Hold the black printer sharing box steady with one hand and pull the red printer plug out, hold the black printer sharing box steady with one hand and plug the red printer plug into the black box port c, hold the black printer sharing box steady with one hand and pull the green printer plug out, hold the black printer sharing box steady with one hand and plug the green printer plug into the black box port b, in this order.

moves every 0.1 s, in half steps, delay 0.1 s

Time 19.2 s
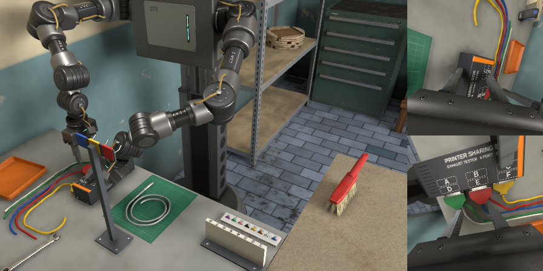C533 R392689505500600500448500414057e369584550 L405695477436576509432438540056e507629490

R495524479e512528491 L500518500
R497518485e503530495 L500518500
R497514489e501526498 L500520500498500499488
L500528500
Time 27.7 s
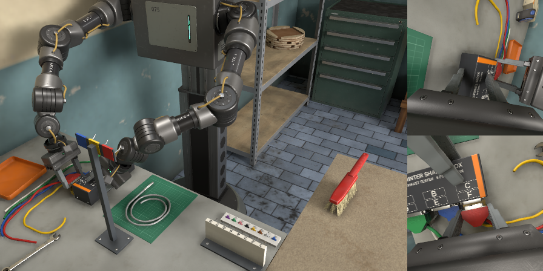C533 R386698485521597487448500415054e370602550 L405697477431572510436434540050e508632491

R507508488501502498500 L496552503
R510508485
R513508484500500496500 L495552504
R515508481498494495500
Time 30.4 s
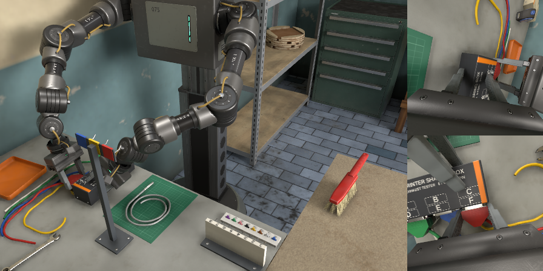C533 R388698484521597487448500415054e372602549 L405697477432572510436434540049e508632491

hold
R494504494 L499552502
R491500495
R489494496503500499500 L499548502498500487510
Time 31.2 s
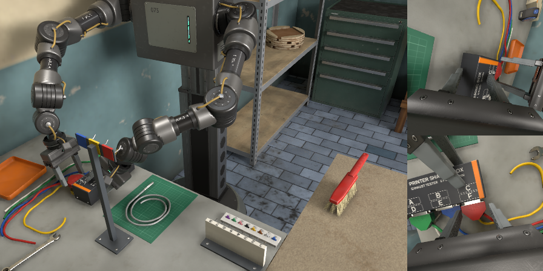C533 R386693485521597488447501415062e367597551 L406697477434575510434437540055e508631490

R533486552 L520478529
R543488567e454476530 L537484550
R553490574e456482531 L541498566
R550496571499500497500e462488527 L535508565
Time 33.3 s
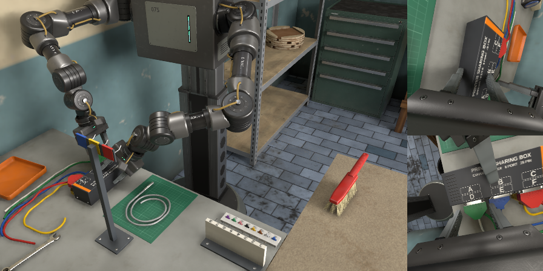C533 R404692513522597487447500415062e353594562 L414697492433573509435435540053e521638491

hold
hold
R497512494500498500500
R497518494
R497526494
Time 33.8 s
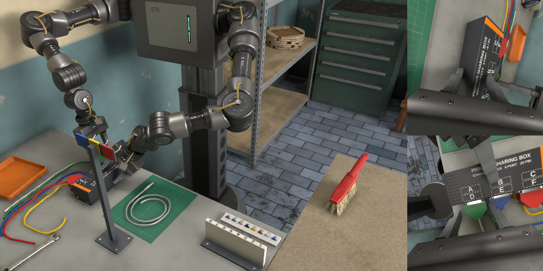C533 R404693513522597487448500415062e353595561 L414697492433573509435435540053e521638491

R497528494501500498495
R498528495
R498522495
R499516493
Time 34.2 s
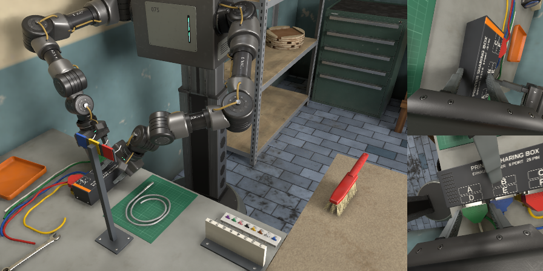C533 R404697513522597487448500414057e354598561 L414697492433573509435435540053e521638491

R500512491500500500500
hold
R497506494
hold
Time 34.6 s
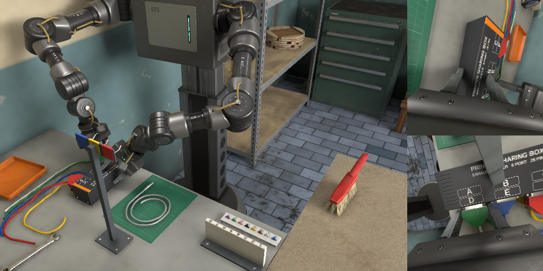C533 R405698512522597487448500414057e355599560 L414697492433573509435435540053e521638491

hold
R496504495500500500483
L502550501
hold
R496504495501500498500
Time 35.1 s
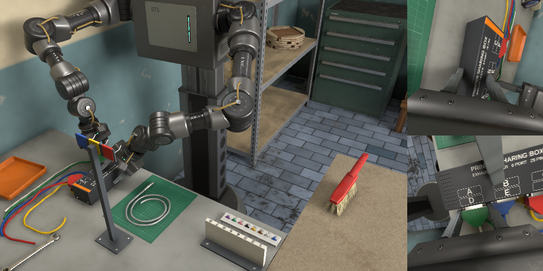C533 R405698512522597486448499414054e355599560 L414697492432573509435435540053e521638491

hold
hold
R493504496
R489504499
R486504501 L503550499
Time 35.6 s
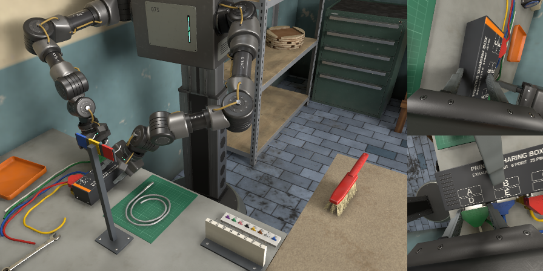C533 R405698512522596486448499414054e354599561 L414697492432573509435435540053e521638491

R479504505
R476504507
R472504510
R469504511
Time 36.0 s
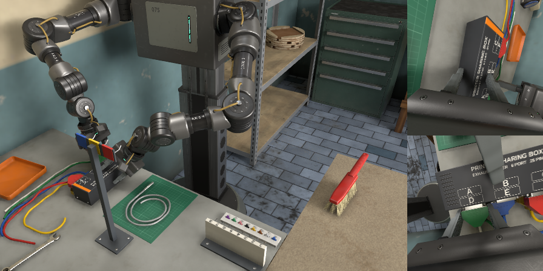C533 R405698512524596485449500414054e353599562 L414697492432572510436434540052e521638491

R469504511
hold
hold
hold
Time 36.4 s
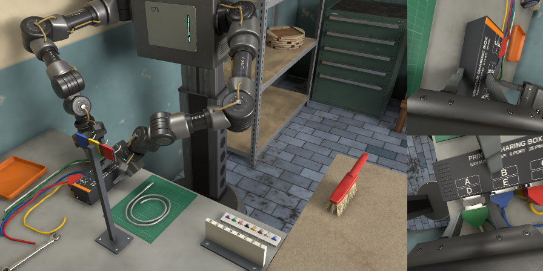C533 R401698515522596486448500414054e351599563 L414697492432573510436434540052e521638491

hold
hold
R496504495
R493504487
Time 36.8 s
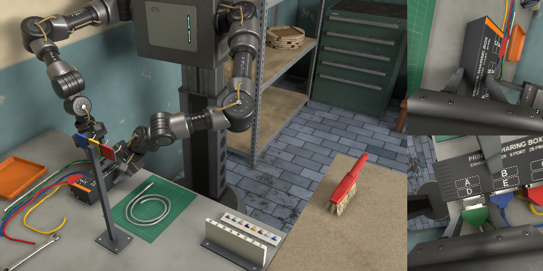C533 R401698514522597486448500414054e351599563 L414697492432573510436434540052e521638491

R485504473e510492490 L499550502
R472506455
R461506438
R463506434
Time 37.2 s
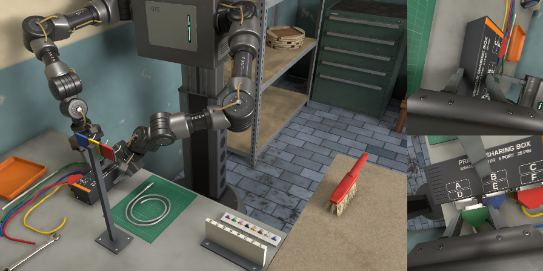C533 R397698507522597487448500414054e354598560 L414697492432573510436434540052e521638491

R473504444
R486504463
R492504482
hold
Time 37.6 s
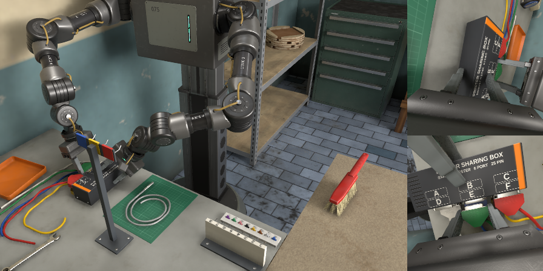C533 R395698500522597486448500414054e358599558 L414697492432572510436434540052e521638491

R494506494
hold
hold
R498506492502500501500
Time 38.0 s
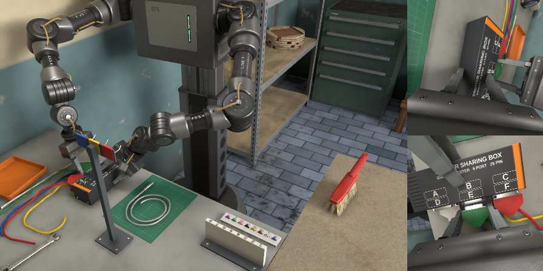C533 R394698500522597486448500414054e358599558 L414697492432572510436434540052e521638491

R499506490504500502500
R502504488
R505504487 L499550502
R510506485499500497500 L498550504
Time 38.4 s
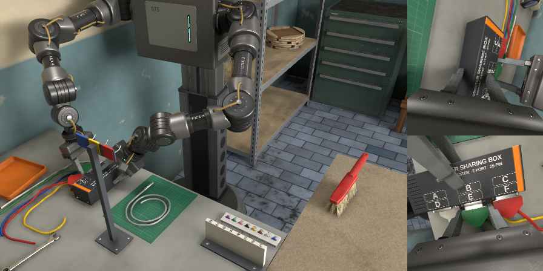C533 R395698499521597488448500414054e360599556 L414697492432573510436434540052e521638491

R514506483 L495550504
R518506480498496495500
R520506479497494494500
R520506479497500494500
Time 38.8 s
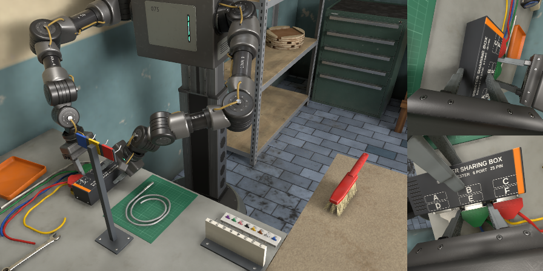C533 R396698498521597488449500414054e361599555 L414697492432573509436435540052e521638491

R519506481497508494500
R520506479497502494500
R521506478498494495500
hold
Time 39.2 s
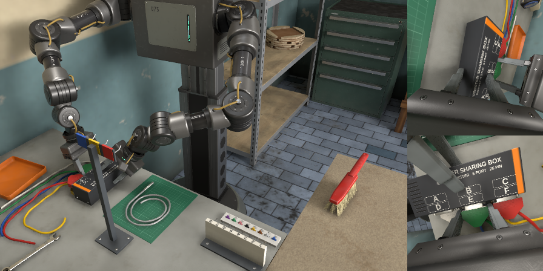C533 R396698498521597488448500414054e361599555 L414697492432573509436435540052e521638491

R519506481497500496500
hold
hold
hold
R510506485
